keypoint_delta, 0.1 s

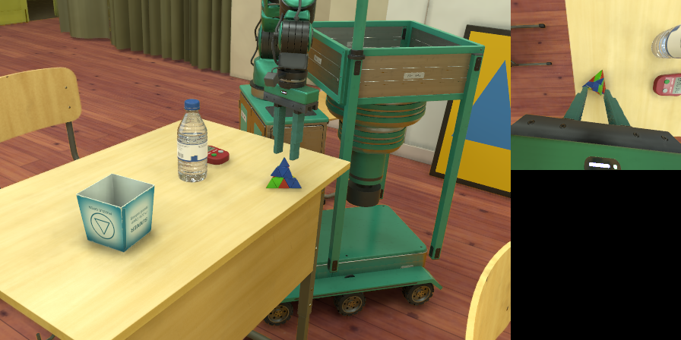R 96 496 1167, 0 100 0, -71 0 71, 40. Camera 587, 2 43 90, 100 -4 0

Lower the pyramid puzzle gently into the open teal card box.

R500506501501499500500499499
